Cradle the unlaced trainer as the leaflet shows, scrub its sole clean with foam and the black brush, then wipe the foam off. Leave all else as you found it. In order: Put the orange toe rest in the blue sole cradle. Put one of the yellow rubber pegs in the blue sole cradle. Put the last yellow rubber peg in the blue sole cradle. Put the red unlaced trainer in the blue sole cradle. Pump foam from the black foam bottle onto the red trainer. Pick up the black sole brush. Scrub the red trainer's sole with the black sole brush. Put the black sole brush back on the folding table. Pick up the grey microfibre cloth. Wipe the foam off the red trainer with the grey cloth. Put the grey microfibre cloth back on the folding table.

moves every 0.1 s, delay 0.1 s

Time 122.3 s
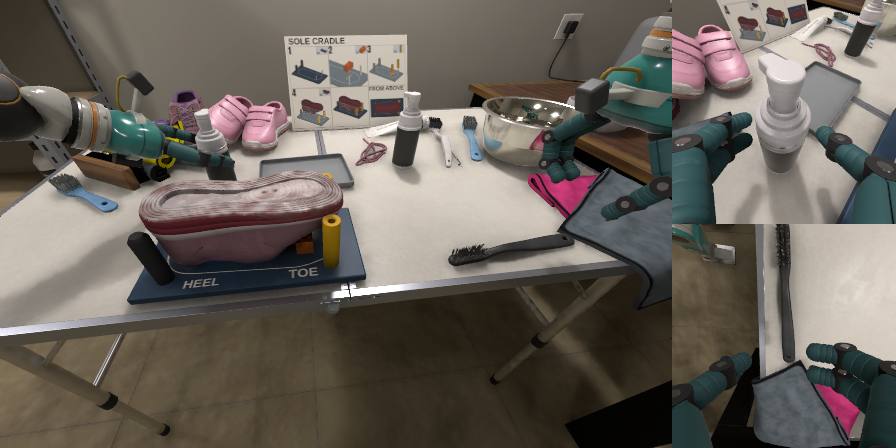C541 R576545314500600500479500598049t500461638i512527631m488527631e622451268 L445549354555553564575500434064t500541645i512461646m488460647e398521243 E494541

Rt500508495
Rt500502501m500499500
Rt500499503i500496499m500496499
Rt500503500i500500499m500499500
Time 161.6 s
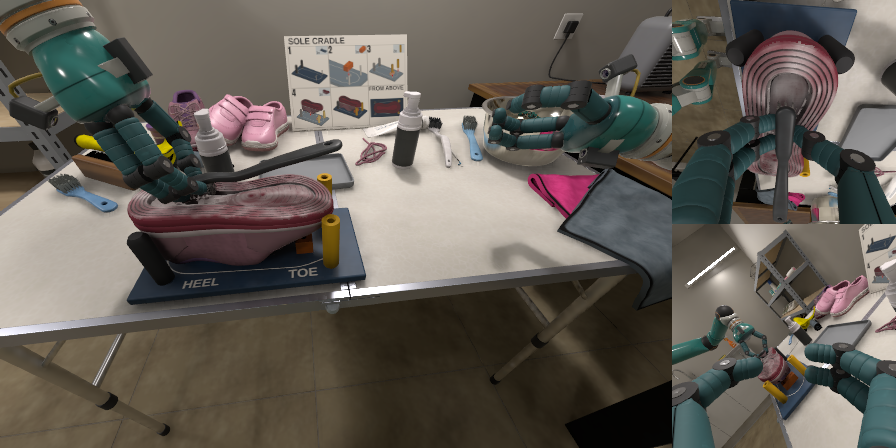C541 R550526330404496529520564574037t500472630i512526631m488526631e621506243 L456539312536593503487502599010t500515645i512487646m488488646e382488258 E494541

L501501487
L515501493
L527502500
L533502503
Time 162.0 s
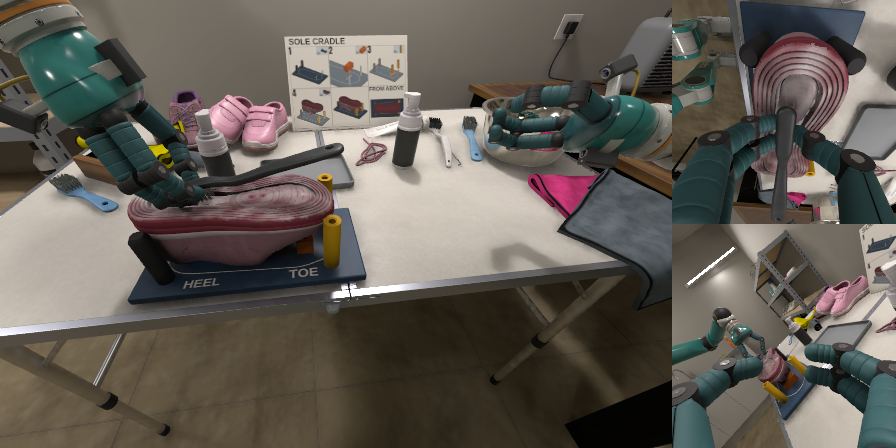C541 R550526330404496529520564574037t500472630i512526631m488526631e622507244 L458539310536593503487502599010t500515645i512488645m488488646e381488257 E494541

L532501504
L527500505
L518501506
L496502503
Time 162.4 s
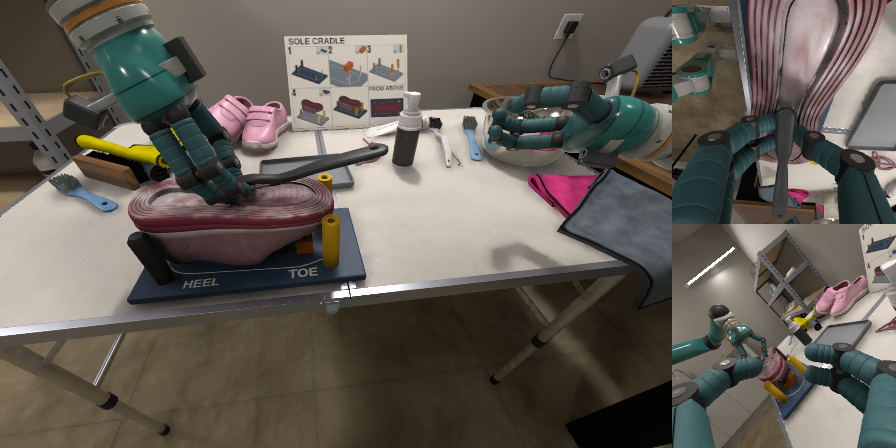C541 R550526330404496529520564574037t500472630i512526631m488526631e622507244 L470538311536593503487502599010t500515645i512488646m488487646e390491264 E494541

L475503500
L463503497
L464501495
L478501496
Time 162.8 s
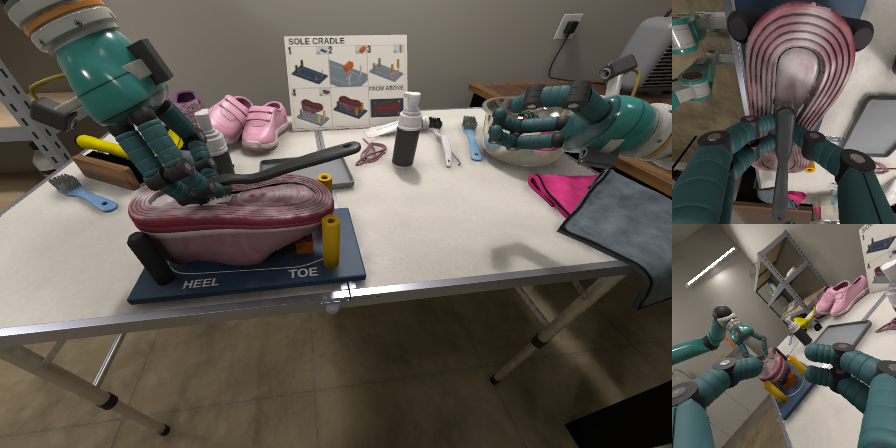C541 R550526330404496529520564574037t500472630i512526631m488526631e622506243 L460539311536593503487502599010t500515645i512488646m488487646e385489260 E494541

L492501499
hold
hold
L499502499500500499500
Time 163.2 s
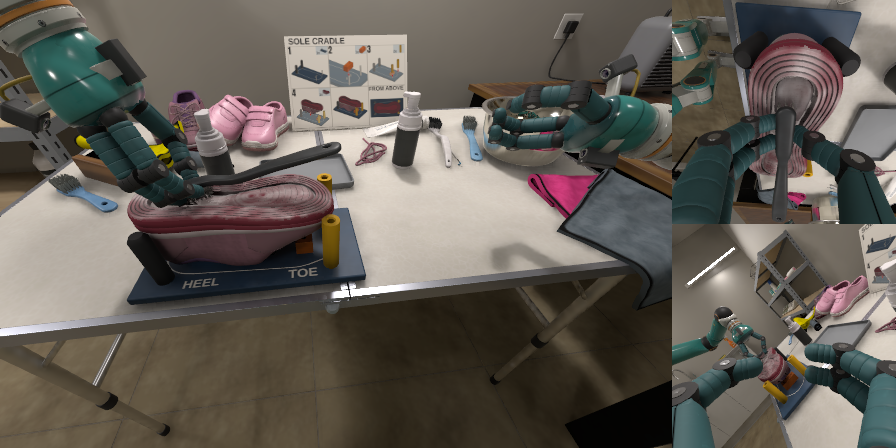C541 R550526330404496529520564574037t500472630i512526631m488526631e621506243 L456539311536593503487502599010t500515645i512488646m488487646e381488257 E494541

L498501499500502493500
L496500499501503486500
L495500499501503483500
L495501500501503484500
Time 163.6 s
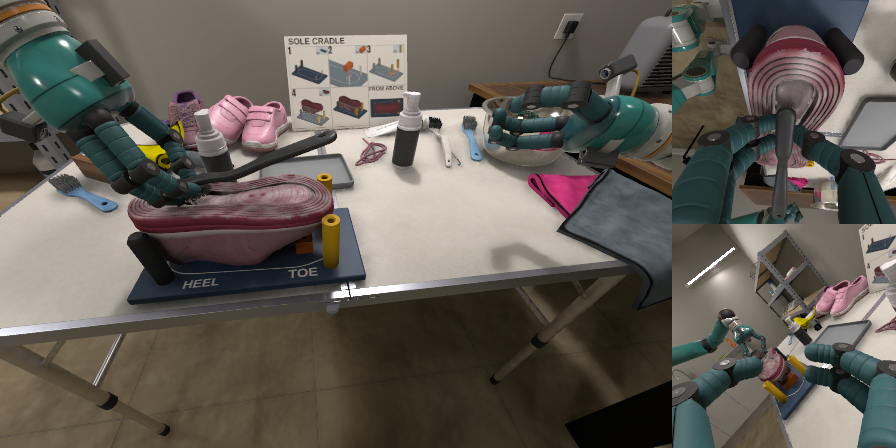C541 R550526330404496529520564574037t500472630i512526631m488526631e622506243 L455538310548587502490503600010t500515645i512488646m488487646e379490253 E494541

L495502503501502490500
L493502506i500515494m500518491
L489502506500500499500
L486502502
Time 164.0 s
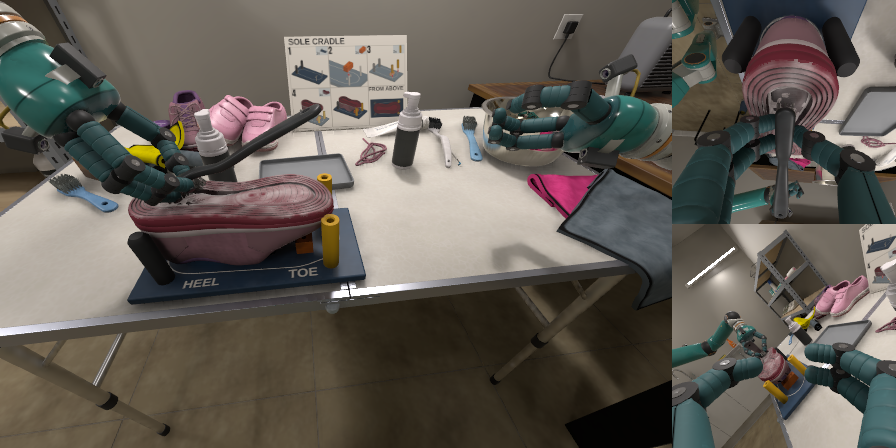C541 R550526330404496529520564574037t500472630i512526631m488526631e621507244 L453538312559581502493503600010t500514645i512487646m488487646e377492249 E494541

L490502493
L498502486
L507501489
L512501497
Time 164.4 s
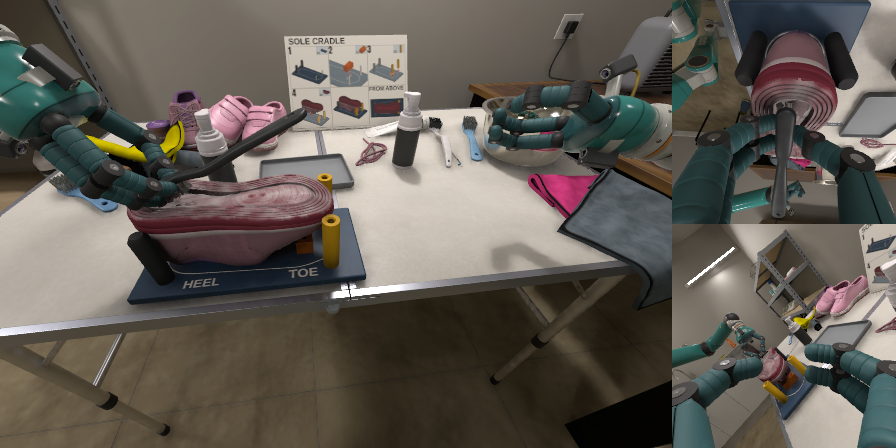C541 R550526330404496529520564574037t500472630i512526631m488526631e622507244 L450538309559581502493502600010t500515645i512488646m488487646e375491246 E494541

L510501506
L503501512
L494501510
L488502503
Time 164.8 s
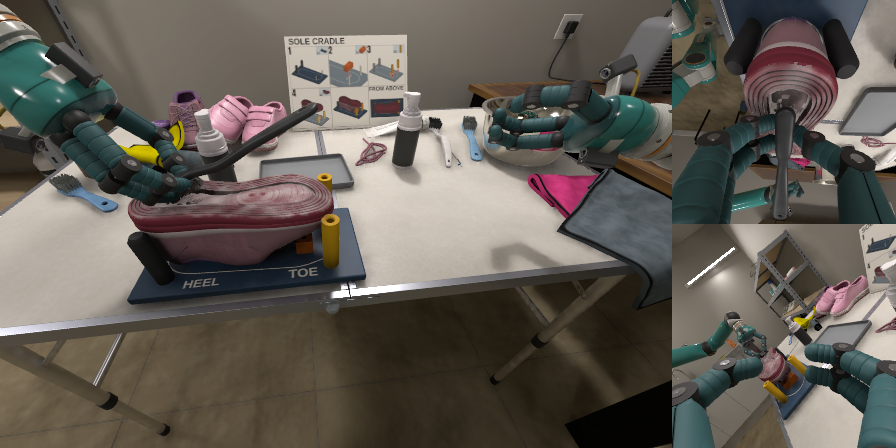C541 R550526330404496529520564574037t500472630i512526631m488526631e621507244 L453538312559581502493503600010t500514645i512487646m488487646e377492248 E494541

L491502493
L498502486
L507501489
L512501497
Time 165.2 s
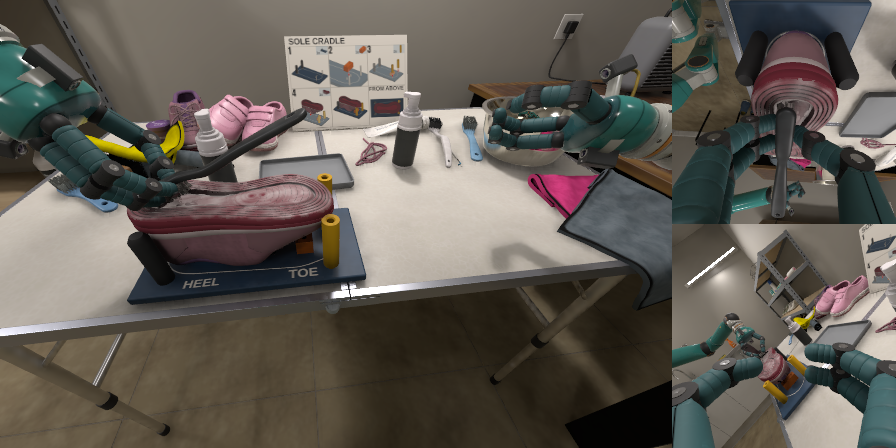C541 R550526330404496529520564574037t500472630i512526631m488526631e622506244 L450538309559581502493502600010t500515645i512488646m488487646e375491246 E494541

L510502506
L503501512
L493501510
L488502503
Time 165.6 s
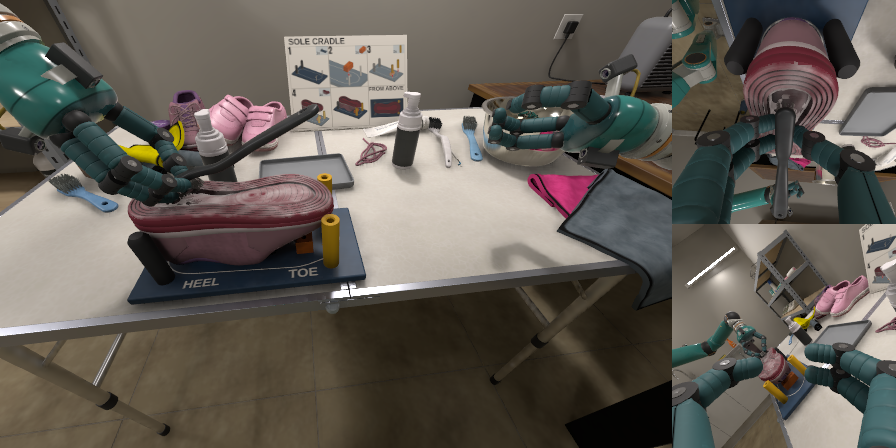C541 R550526330404496529520564574037t500472630i512526631m488526631e621507244 L453538312559581502493503600010t500514645i512487646m488487646e377492248 E494541

L491502493
L498502487
L506501490
L512501497
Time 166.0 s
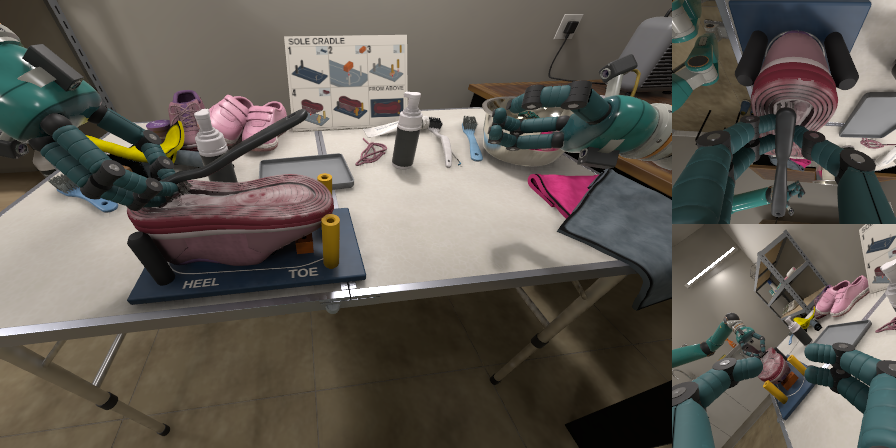C541 R550526330404496529520564574037t500472630i512526631m488526631e622507244 L450538309559581502493502600010t500515645i512488646m488487646e375491246 E494541

L510501506
L503501512
L494501510
L488502503
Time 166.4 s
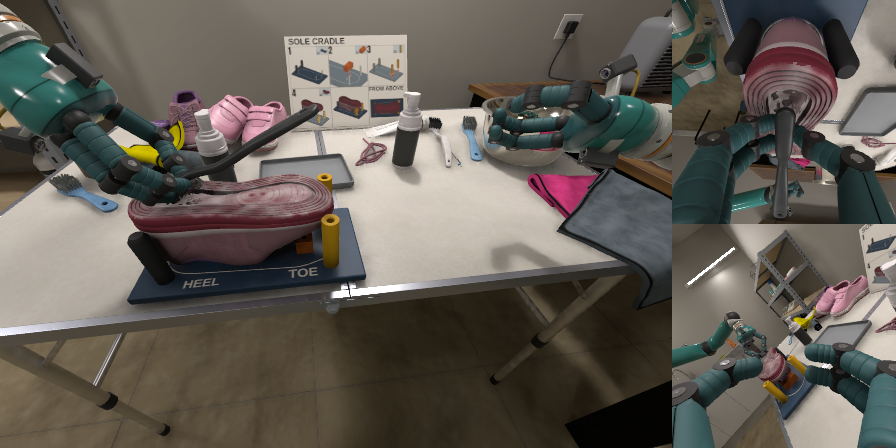C541 R550526330404496529520564574037t500472630i512526631m488526631e621507244 L453538312559581502493503600010t500514645i512487646m488487646e377492248 E494541

L490502493
L498502486
L507501489
L512501497
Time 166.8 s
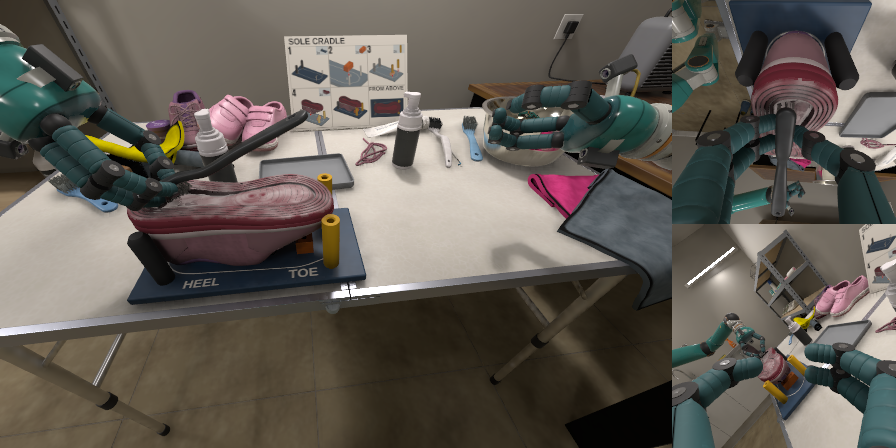C541 R550526330404496529520564574037t500472630i512526631m488526631e622507244 L450538309559581502493502600010t500515645i512488645m488487646e375491246 E494541

L510501506
L503501512
L493501510
L488502503
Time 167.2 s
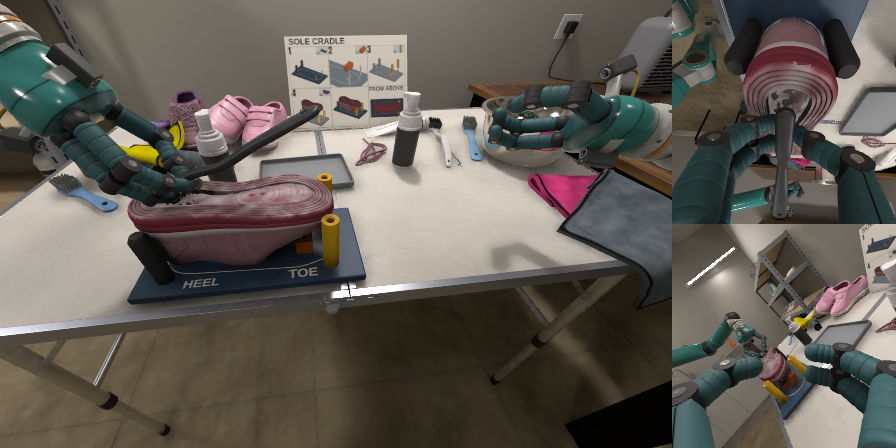C541 R550526330404496529520564574037t500472630i512526631m488526631e621507244 L453538312559581502493503600010t500514645i512487646m488487646e377492248 E494541

L491502494
L498502487
L506501489
L512501495
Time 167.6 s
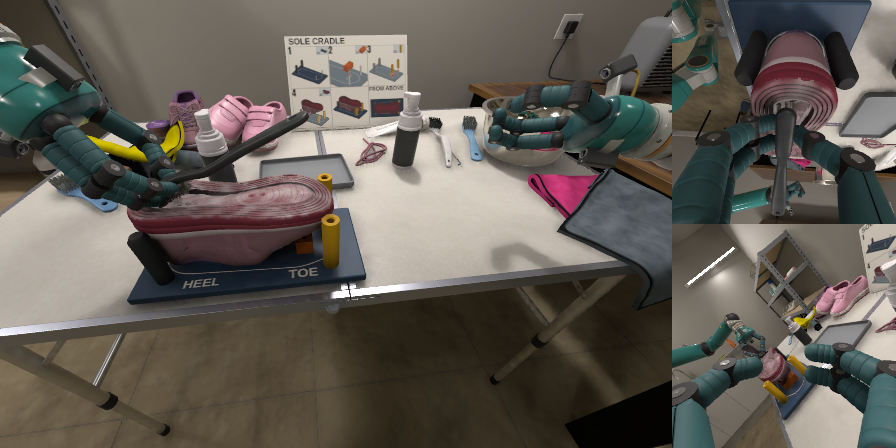C541 R550526330404496529520564574037t500472630i512526631m488526631e622507244 L450538309559581502493502600010t500515645i512488646m488487646e375491246 E494541

L510501498
hold
L502501499
hold
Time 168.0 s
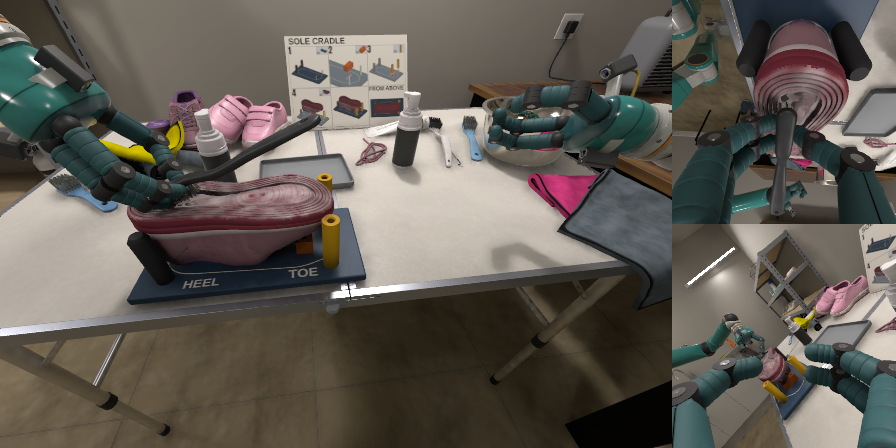C541 R550526330404496529520564574037t500472630i512526631m488526631e622506244 L453538309558581502493502600010t500515645i512488645m488487646e375492246 E494541

L503501499
L512501500499498499500
L523500502499497498500
L530500504499498502500
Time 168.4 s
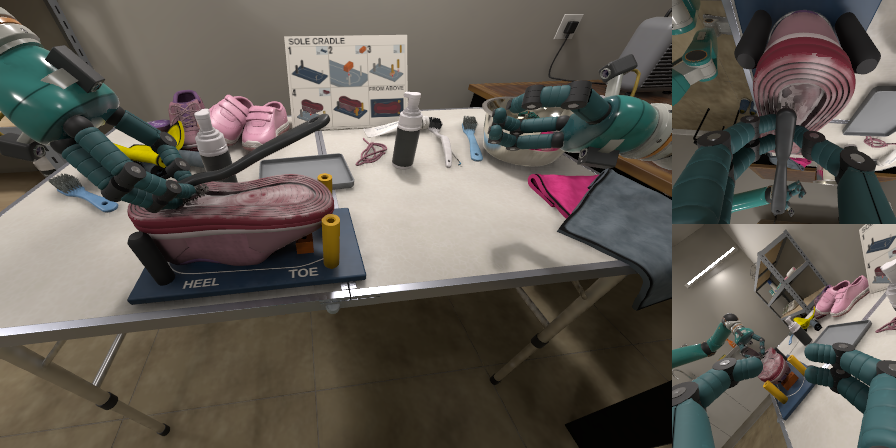C541 R550526330404496529520564574037t500472630i512526631m488526631e622507244 L456538309559581503491503600010t500515645i512488646m488487646e376492247 E494541

L528500504499499505500
L505501505500500500500
L479502506500500495500
L467503505500499495500
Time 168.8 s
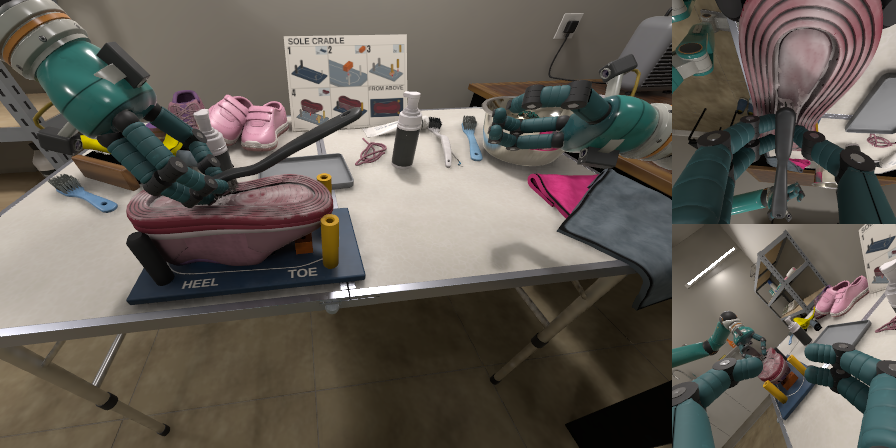C541 R550526330404496529520564574037t500472630i512526631m488526631e621506243 L462538311558582503490503599010t500514645i512488646m488487646e381493253 E494541

L471502503
L493502501
L516502500500500501500
L529500498500501504500
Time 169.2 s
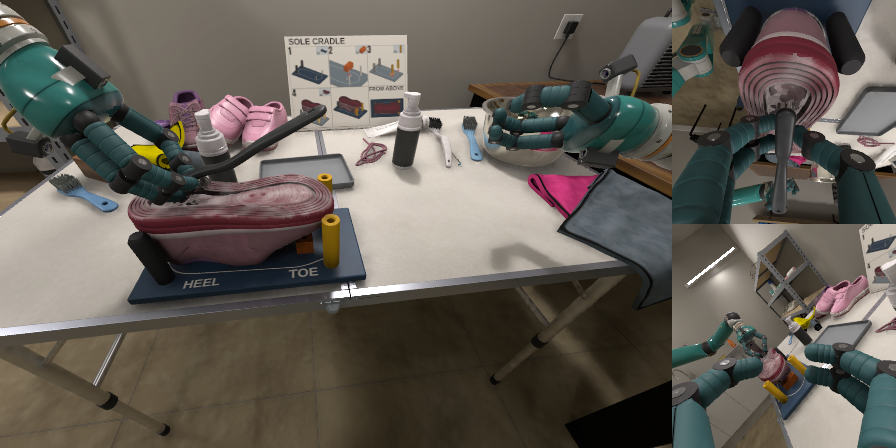C541 R550526330404496529520564574037t500472630i512526631m488526631e622507244 L456538312560580503490504599010t500514645i512488646m488487646e377493248 E494541

L528500496499500506500
L506501494500500500500
L481502493501500494500
L469502495500500495500
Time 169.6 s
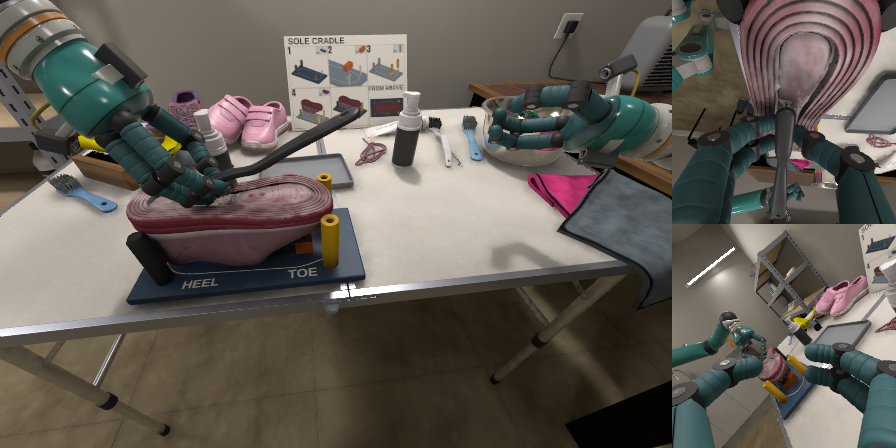C541 R550526330404496529520564574037t500472630i512526631m488526631e621506243 L462538310558581503490503599010t500514645i512488646m488487646e380493252 E494541

L472502499
L495502502
L517502504
L529500504500500504500
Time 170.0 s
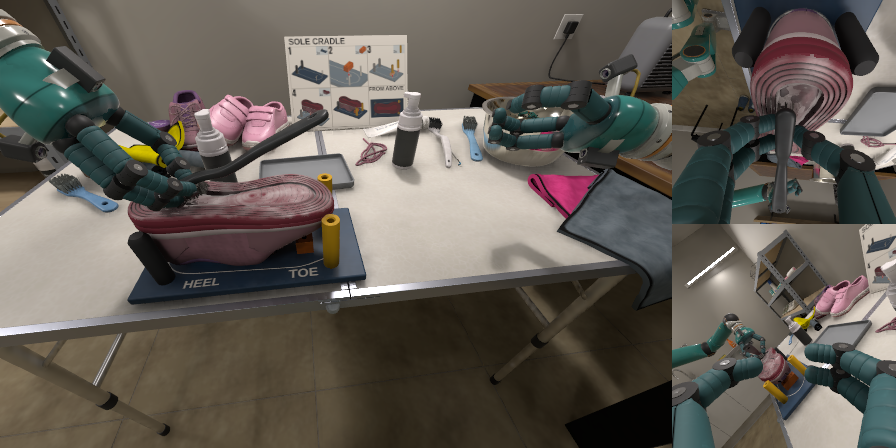C541 R550526330404496529520564574037t500472630i512526631m488526631e622507244 L456538310560580503490504599010t500514645i512488646m488487646e376492247 E494541

L531500502500500507500
L529499502
L524499502500500501500
L514500501
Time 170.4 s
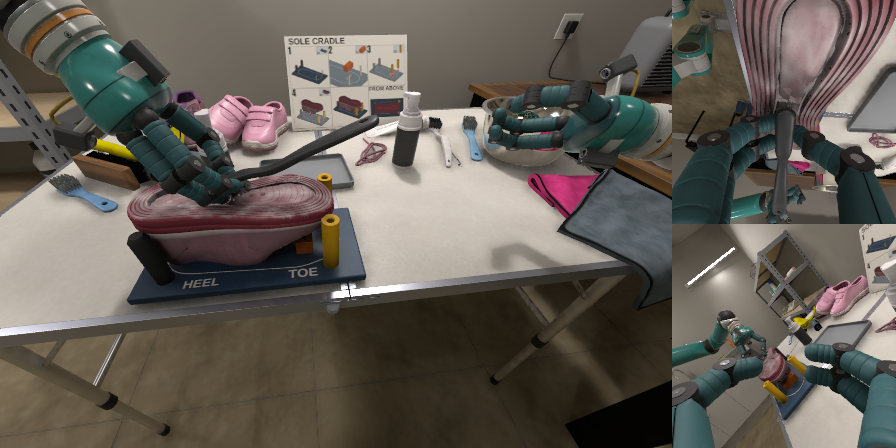C541 R550526330404496529520564574037t500472630i512526631m488526631e622506244 L469538311555584503490503599010t500514645i512488646m488487646e383493255 E494541

Lt500479490i500515495m500519491
L501501500
hold
L501500500
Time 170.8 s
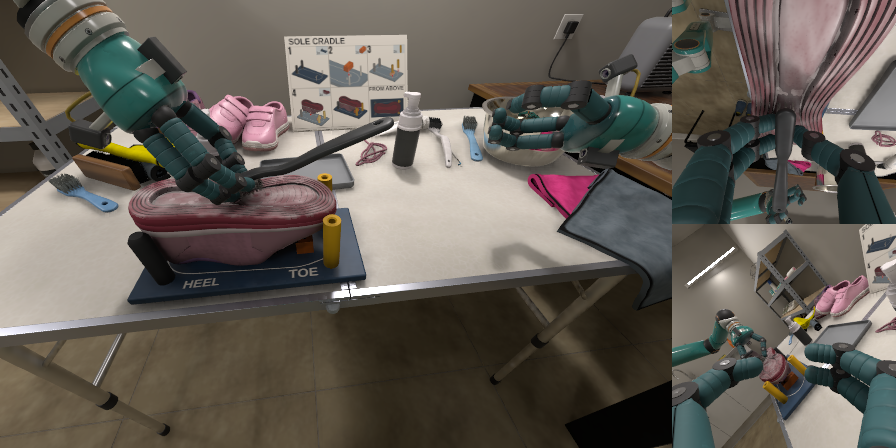C541 R550526330404496529520564574037t500472630i512526631m488526631e622507244 L471537311554584503490503599010t500514645i512487646m488487646e385494258 E494541

L501490501
L501479503
L502472508505503499500
L503472511511508499500
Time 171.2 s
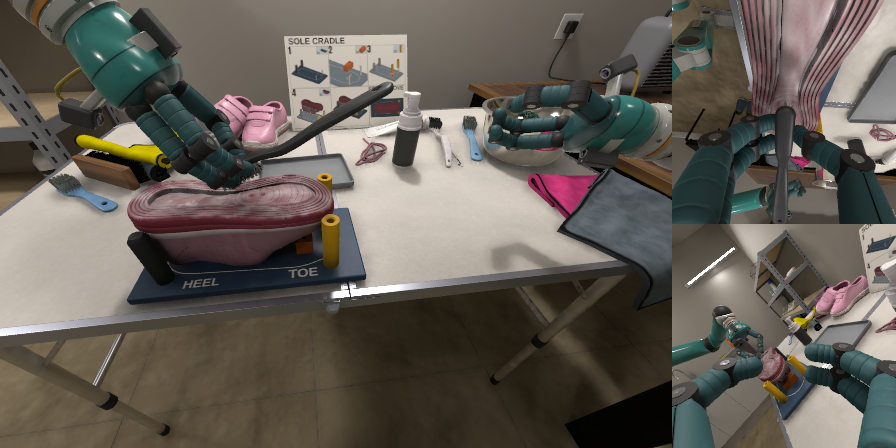C541 R550526330404496529520564574037t500472630i512526631m488526631e622506243 L472531312555584504490502600010t500514645i512487647m488487646e385492259 E494541

L503479511516511498500
L503486510521514497500
L503491509522515497500
L504491511523515498500
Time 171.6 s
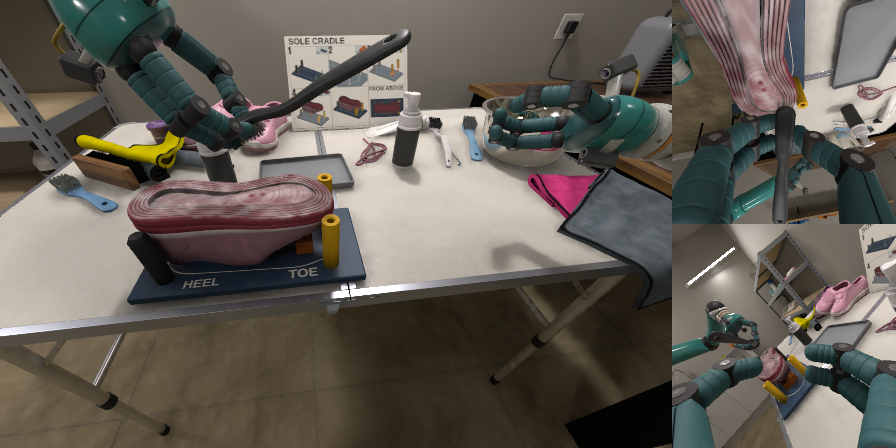C541 R550526330404496529520564574037t500472630i512526631m488526631e622506243 L473523317559579515508475597010t500514645i512487647m488487646e384489259 E494541

L504492512523515498500
L504493513522515497500
L504493514523515497500
R499500500 L504493514523515497500
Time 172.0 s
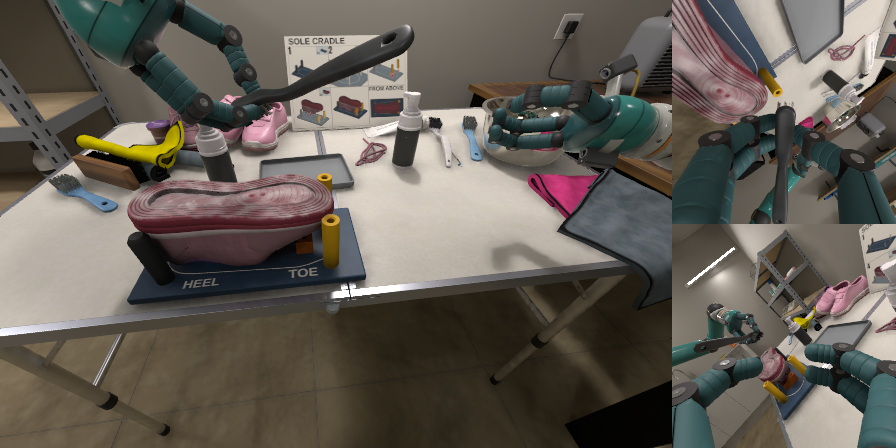C541 R550526330404496529520564574037t500472630i512526631m488526631e622506244 L475519322567570526528444578010t500514645i512487647m488487646e383491256 E494541

R492500502500497500500 L505494514523515498500
R482499504500493499500 L505494514523515498500
R472499507500489499500 L504493514522515497500
R465499508500486499500 L504493514522515497500
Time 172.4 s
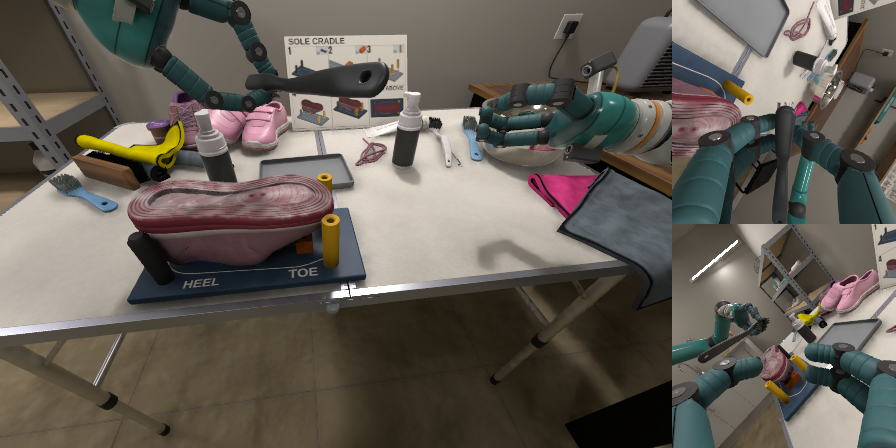C541 R544526331402497522515564576037t500472630i512526631m488526631e620507247 L478515329576557532540421546010t500514645i512487647m488487646e384495255 E494541

R461498509500485498500 L505494514523515497500i500516493
R461498509500485497500 L505494515523515497500
R461498508500485497500 L505493515523515498500
R461499507500486498500 L505493514523515498500
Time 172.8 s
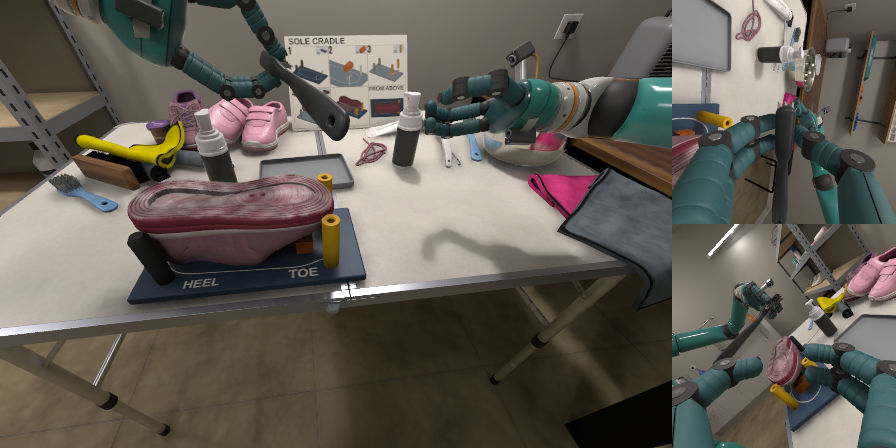C541 R527525334400499499499564577037t500472630i512526631m488526631e608507264 L480512335586542530542409507010t500514645i512487646m488487646e388501256 E494541

R463499505500488498500 L505493514523516497500
R467499502500491498500 L505493515523516497500
R472499500500495499500 L505493515524515498500
R476500498 L506493515524515498500
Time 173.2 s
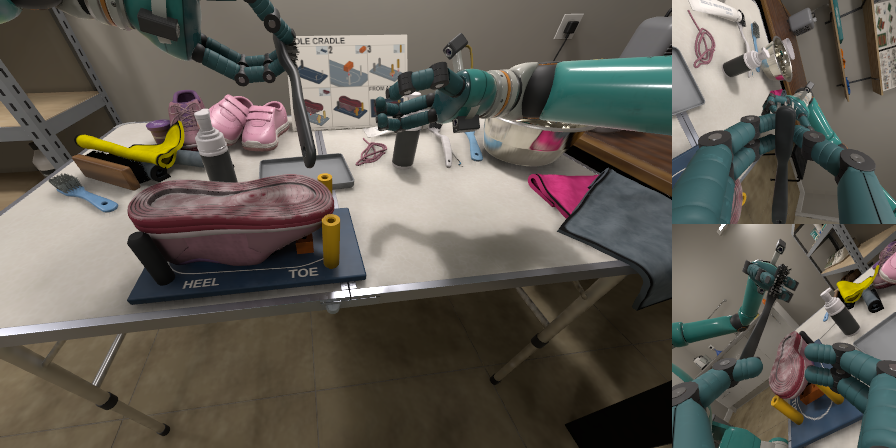C541 R512525336402502482487564576037t500472630i512526631m488526631e593506277 L482508342593529521535413466010t500514645i512487646m488487646e398506260 E494541

R478500497e492500503 L506492515523515497500
R479500497e494500502 L505492514522514497500
R482501497 L504494511518511498500
R487502497 L503497508513508499500
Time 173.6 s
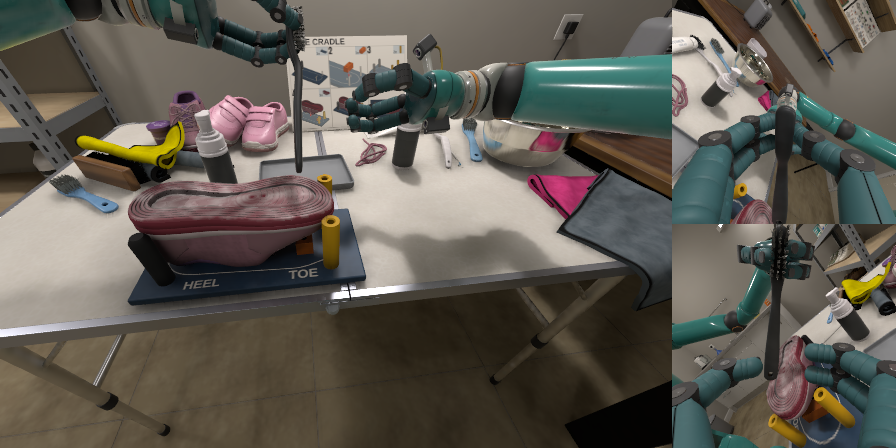C541 R502525334402502481487564576037t500472630i512526631m488526631e588506279 L485505348598520509520429433010t500514645i512487646m488487646e410503269 E494541

R494499499 L502497505508505500500
hold
hold
hold
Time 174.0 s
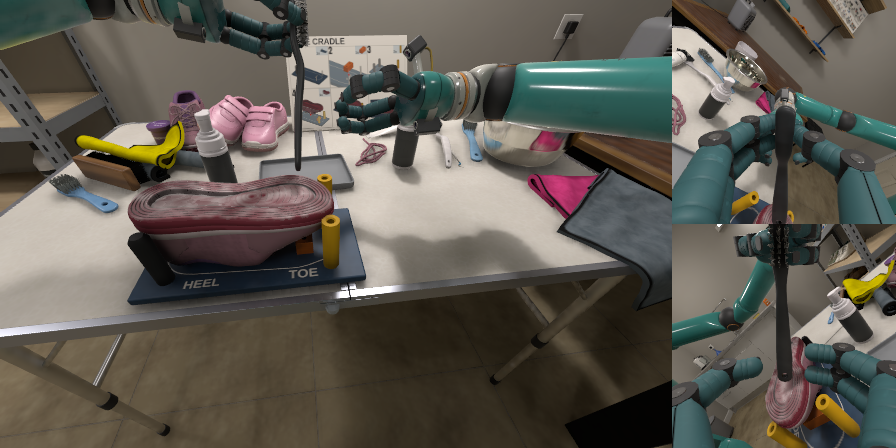C541 R499525334402502482487564576037t500472630i512526631m488526631e587507279 L485504349598519504515436425010t500514645i512487646m488487646e414500273 E494541

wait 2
R495500499
R490500498499501501500
R484500498499503501500
R481500497499504501500
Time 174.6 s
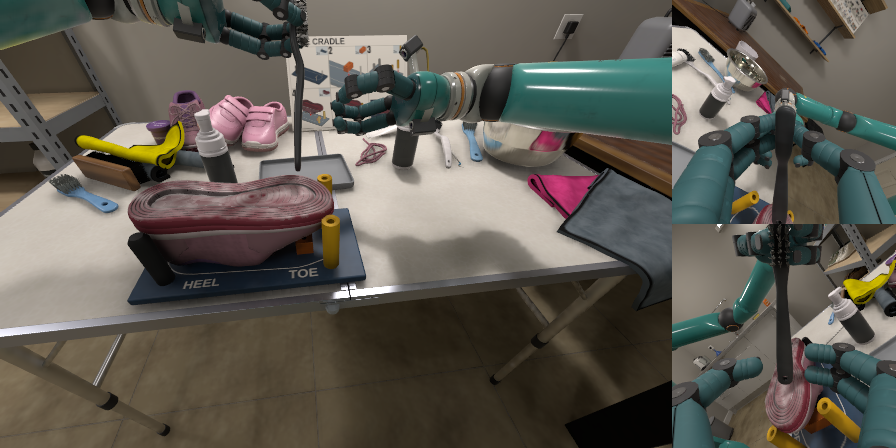C541 R497525334402501482487564576037t500472630i512526631m488526631e586507279 L485504349598519505516436425010t500514645i512487646m488487646e414500273 E494541

R479500496498503501500
R479501496498503501500 Lt500480491i500517493
R483500497499503501500
R488500498
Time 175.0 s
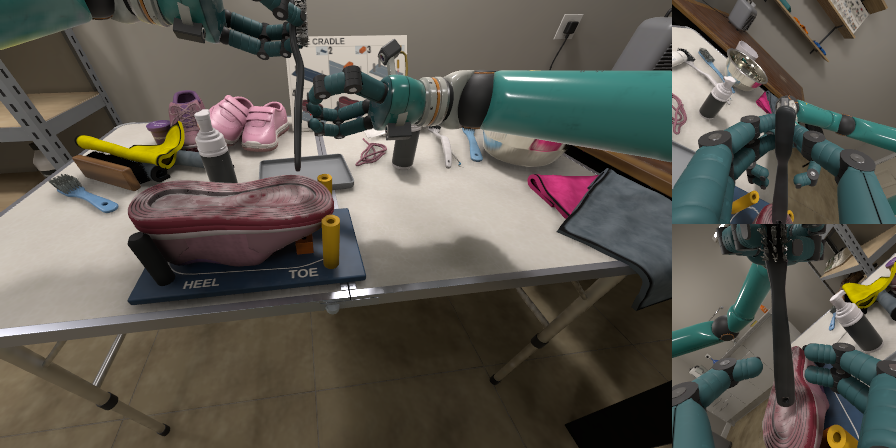C541 R488525333401499487490566575037t500472630i512526631m488526631e584510277 L485504349598519505516436425010t500515645i512487646m488487646e414500273 E494541

R494500499500501500500
hold
hold
hold
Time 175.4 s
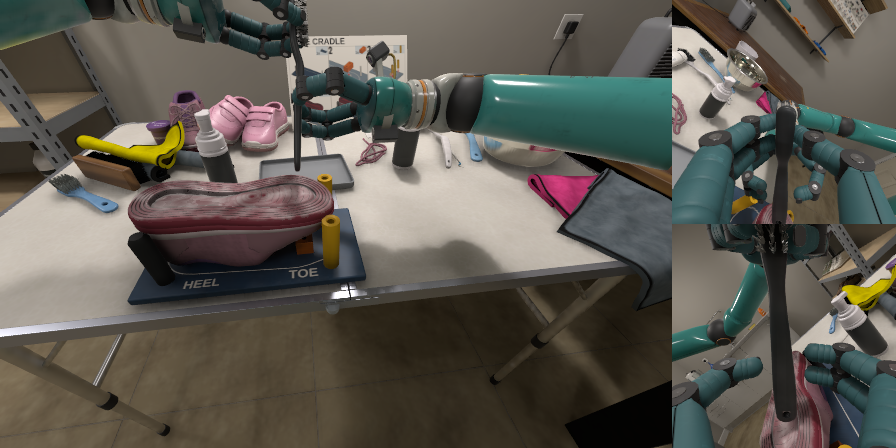C541 R485525332401499489491566575037t500472630i512526631m488526631e583511277 L485504349598519505516436425010t500515645i512488646m488488646e414500273 E494541

Rt500507500i500495500m500495500
hold
Ri500495500m500495500
Ri500495500m500495500
Rt500501500i500495500m500495500
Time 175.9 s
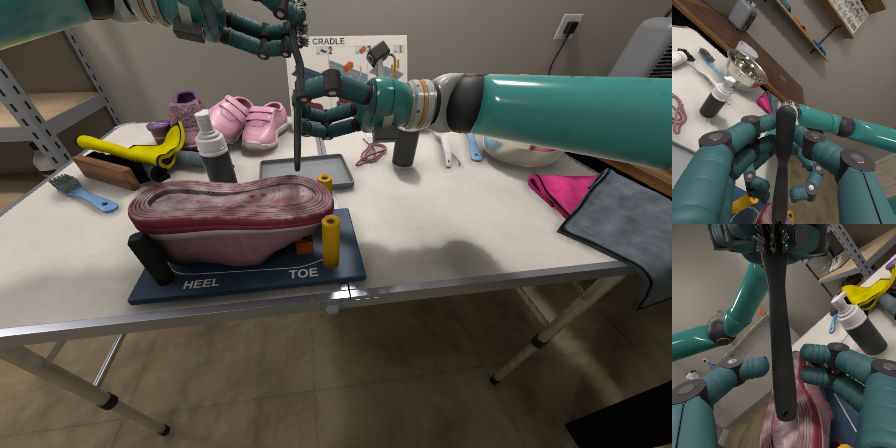C541 R485525332401499489491566575026t500479630i512521630m488522631e583511277 L485504349598519505516436425010t500515645i512488646m488488646e414500273 E494541

Rt500502500i500495500m500495500
Rt500503500i500495500m500495500
Rt500504500i500495500m500495500
Rt500499500i500495500m500499500
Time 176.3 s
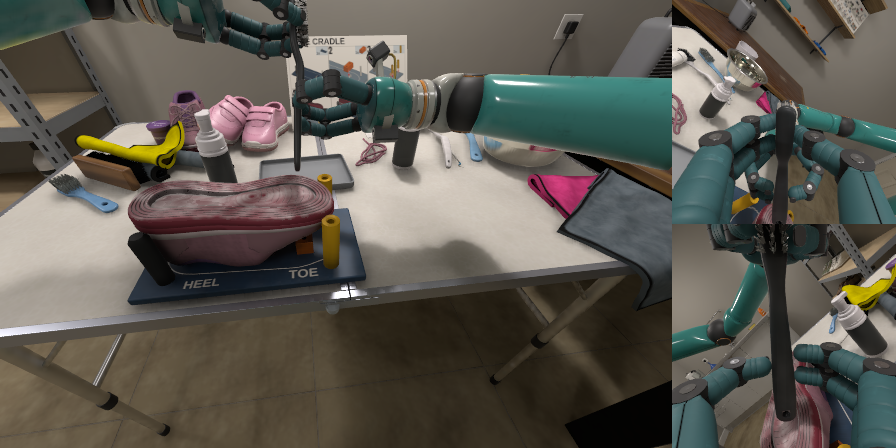C541 R485525332401499489491566575019t500481630i512516631m488516631e583511277 L485504349598519505516436425010t500515645i512488646m488488646e414500273 E494541

Rt500500499i500499500m500499499
Rt500504497i500498498m500497498
Rt500508496i500496497m500494497
Rt500510495i500494496m500493496
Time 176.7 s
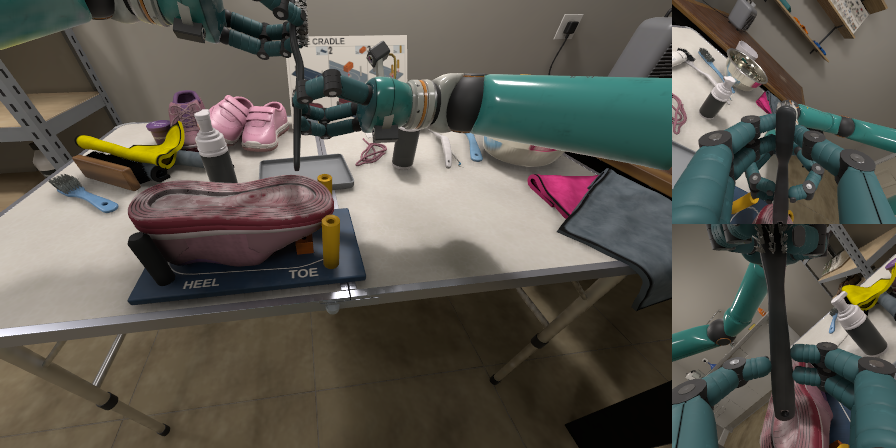C541 R485525332401499489491566575017t500481630i512514631m488515631e583511277 L485504349598519504516436425010t500515645i512488646m488488646e414500273 E494541

Rt500508496m500493497
Rt500509496i500493497m500492497
hold
hold
hold
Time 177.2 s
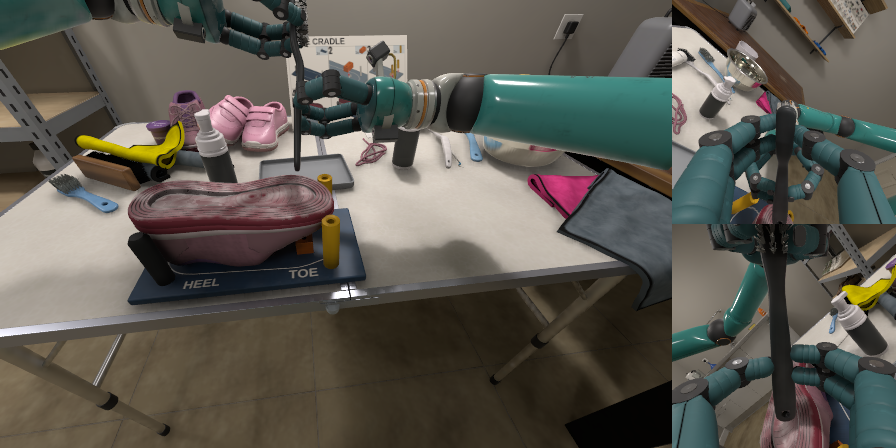C541 R485525332401499489491566575014t500483629i512513630m488514631e583511277 L485504349598519505516436425010t500515645i512488646m488488646e414500273 E494541

Lt500489496i500509497m500509497
Lt500501500i500501500m500501500
Lt500501500i500498500m500499500
Lt500502500i500497500m500497500
Lt500503500i500496500m500496500
Lt500508500i500491500m500492500
Lt500510500i500488500m500488500
Lt500508500i500490500
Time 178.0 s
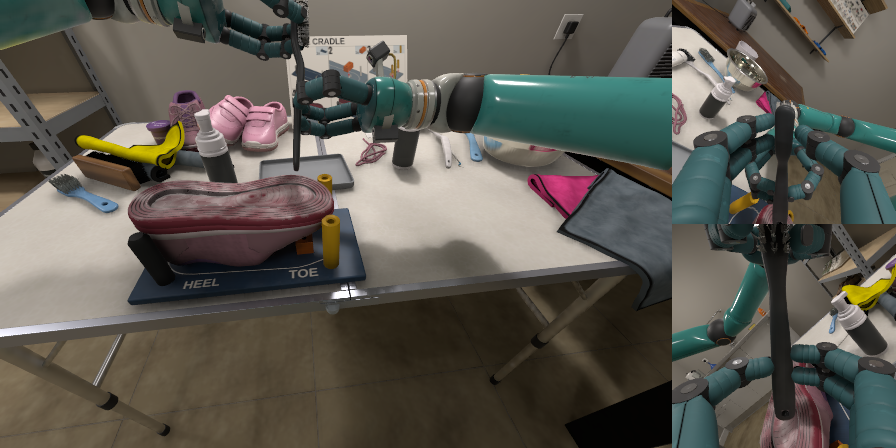C541 R485525332401499489491566575014t500483629i512513630m488514631e583511277 L485504349598519505516436425021t500521646i512482647m488482646e414500273 E494541

hold
Lt500502500
hold
Lm500499500
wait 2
L496499500
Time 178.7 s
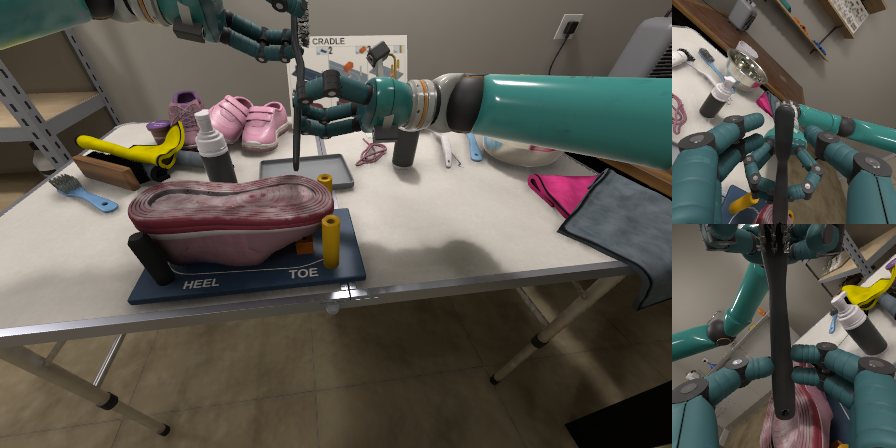C541 R485525332401499489491566575014t500483629i512513630m488514631e583511277 L485504349598519505516436425040t500529646i512472647m488472646e414500273 E494541

L491498500
L485497499
L479496499
R507500500 L474495499
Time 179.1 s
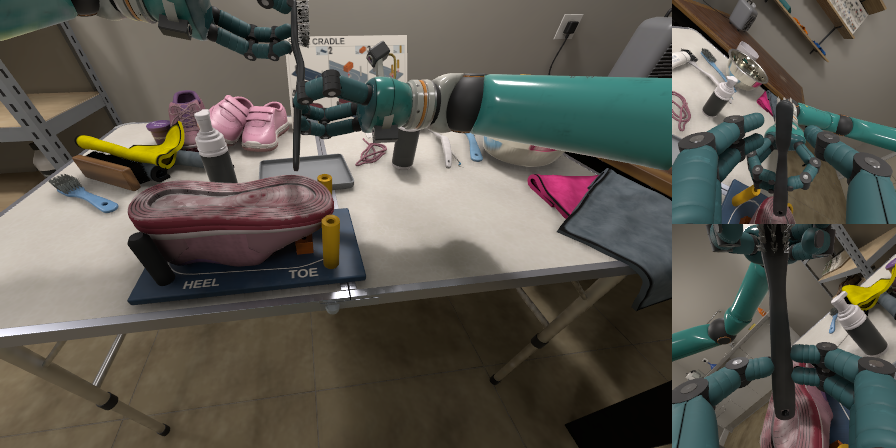C541 R485525332401499489491566575014t500483629i512513630m488514631e583511277 L480503349598519505516436425040t500529646i512472647m488472646e412500273 E494541

R518501501 L470494498
R529503500502499496500 L468494496
R537504498506495489500 L467495493
R541504495510492483500 L467496487501499502500
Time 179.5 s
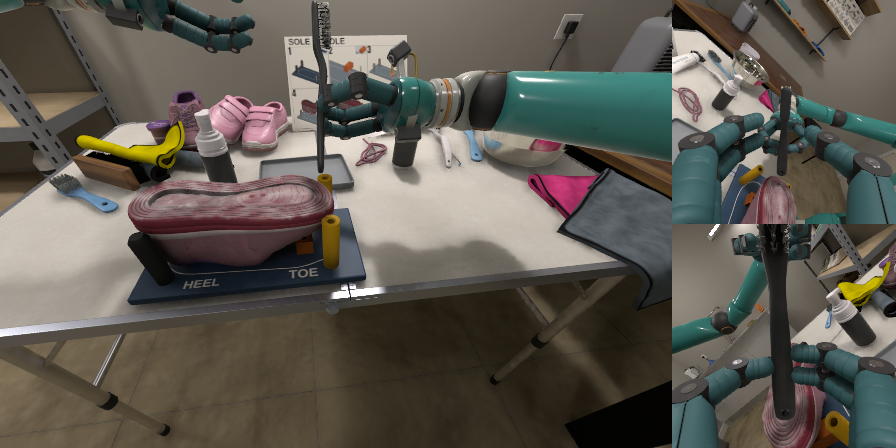C541 R494526332401504488493565576014t500483629i512513630m488514631e588510276 L467501348598519505516436425040t500529646i512472647m488472646e406498271 E494541

R542505493512490480500e531465507 L470497479504498505500
R542507492513489478500 L474499473507498507500
R543506491513489477500 L477500470508497508500
R544507491513489477500 L478500470507497508500
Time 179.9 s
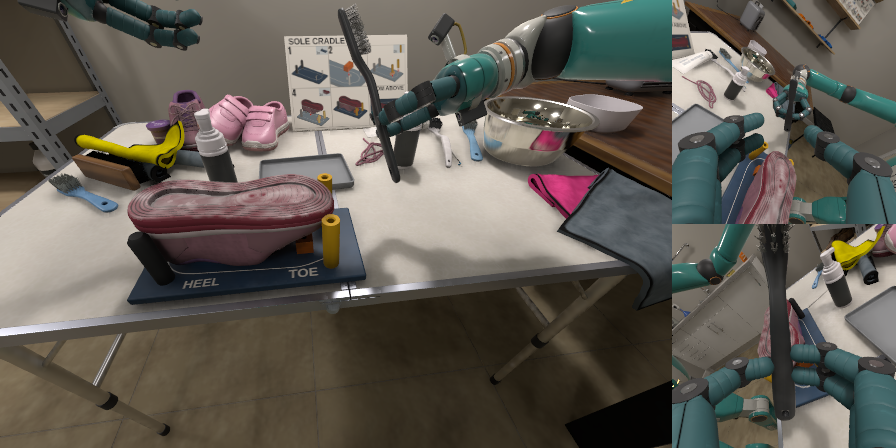C541 R513530328410537477499551586014t500483629i512513630m488514631e601496278 L454500338596526510524443421040t500529646i512472647m488472646e393500261 E494541

R544507491513489477500 L479500469507498508500
R543507490513489477500 L480501468507498508500
R543507490513489477500 L479501468507498508500
R543508490513489477500 L479501469507498508500
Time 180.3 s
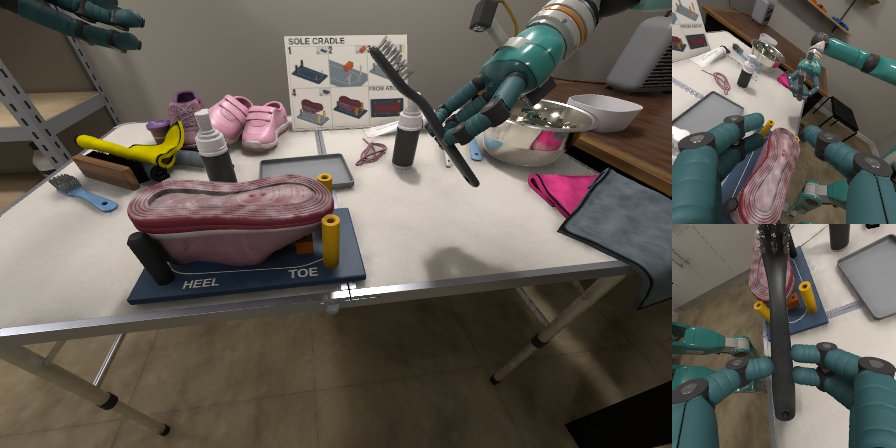C541 R533534324433570475499532595014t500483629i512513630m488514631e611482276 L445501324591537518534456417040t500529646i512472647m488472646e380501245 E494541

R543508490513490477500 L479501469507497508500
R541509490513490477500 L479501468507497508500
R538512490513489477500 L479501468506498508500
R536519491512490479500 L479501469506498508500e488495460
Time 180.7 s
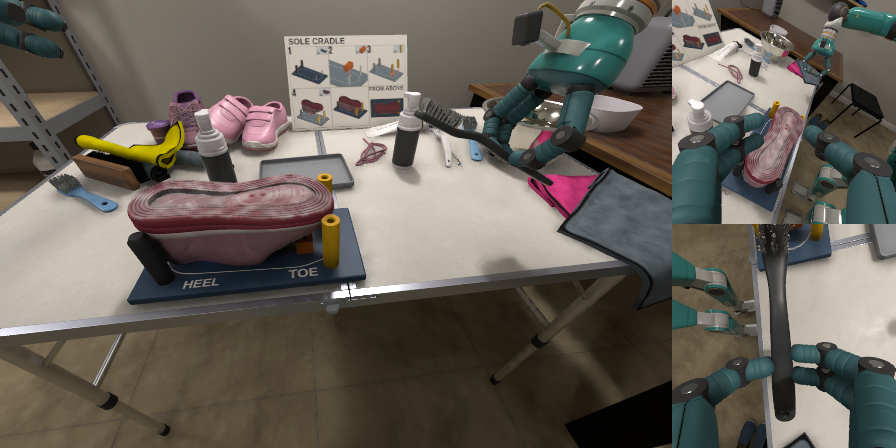C541 R553539319466593484492514599014t500483629i512513630m488514631e618472272 L435501311585546526542470414040t500529646i512472647m488472646e370498228 E494541

R535527492510492482500 L480501469507498507500e491496459
R532537492508493485500 L480501468507498507500e492494457
R526545494507494487500 L479501468507498508500e495494457
R519544496506496490500 L479501468507498508500e499497457
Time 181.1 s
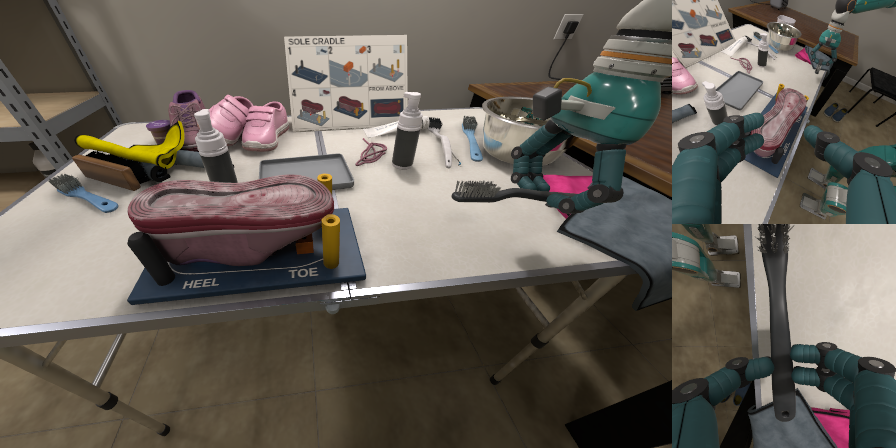C541 R568553316493600495482503598014t500483629i512513630m488514631e622470268 L426502297578552535548485414040t500529646i512472647m488472646e365495209 E494541

R512536497504498494500 L480502469506497508500e503500457
R506527498501499498500 L482502472505497507500e505502463
R503518500 L486501478505499506500e506502472
R501511499 L492501487503500503500
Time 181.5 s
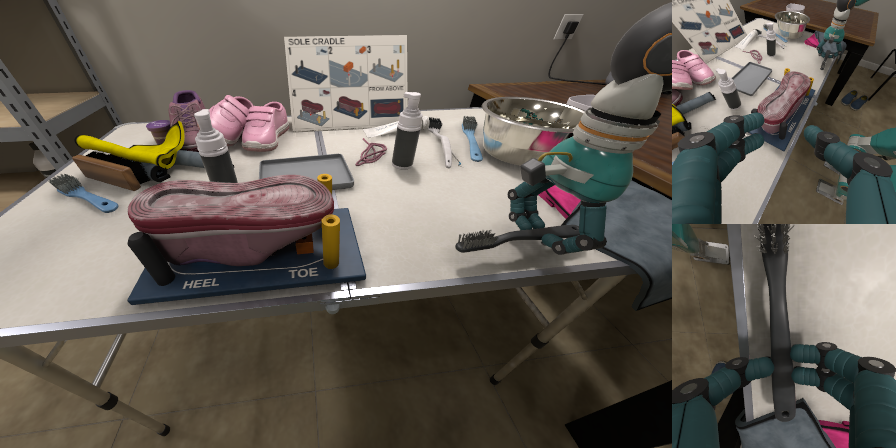C541 R573567315500600499479501598014t500483629i512513630m488514631e621476268 L417503284570557543553499415040t500529646i512472647m488472646e366495190 E494541

R501503500t500508497i500492496m500492496 L497500495501500501500
R500502499
hold
hold
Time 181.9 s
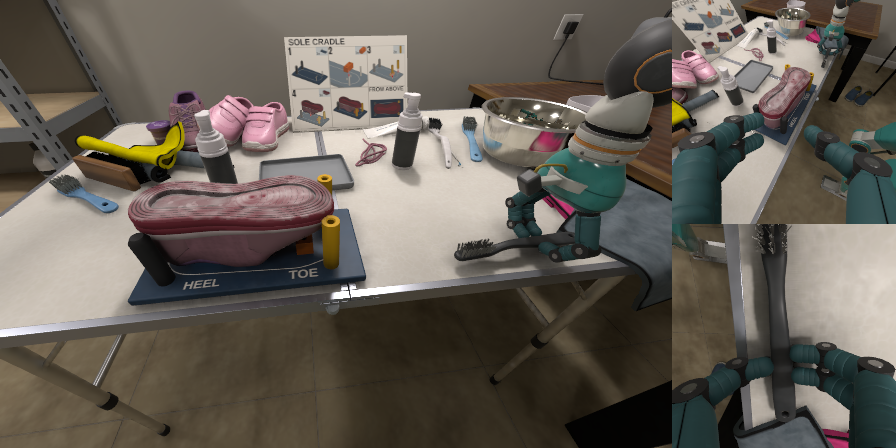C541 R573570314500600499479501598014t500482630i512513630m488514630e621478267 L415503282569557545553502415040t500529646i512472647m488472646e367496186 E494541

hold
hold
R500502501
R499504501
R499506500
